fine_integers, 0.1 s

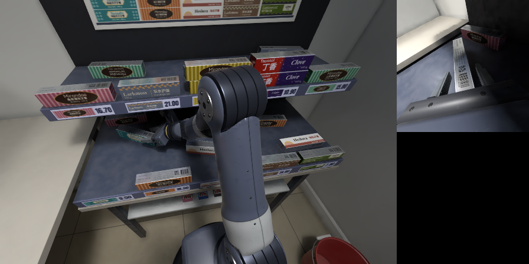R 539 275 51, 42 79 -44, 88 -47 -1, 60. Base. Head -10 46. Camera 20 140 572, 69 -12 -72, -17 -99 0
53934,27531,5141,-19611,-11634,-12157,6013,0,0,0,-1705,7992

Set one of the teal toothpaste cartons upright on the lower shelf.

54513,28553,3287,-19601,-11634,-12172,6013,5,6,0,-1701,7992
